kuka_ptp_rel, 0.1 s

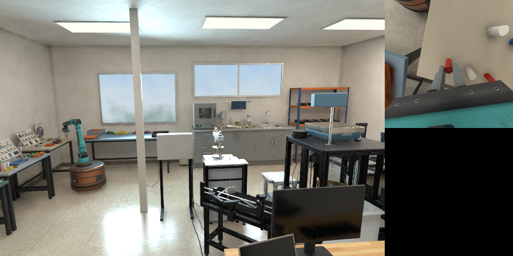R joints 59 5 98 0 77 12, 390 -556 72, 0 0 -100, 95 33 0, 19. Base. Camera -508 4426 897, -33 -93 -16, -94 33 -1

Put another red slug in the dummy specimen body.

PTP_REL {A1 -1.41, A2 -1.66, A3 1.50, A4 0.00, A5 0.17, A6 1.41}
GRIP(12.9)
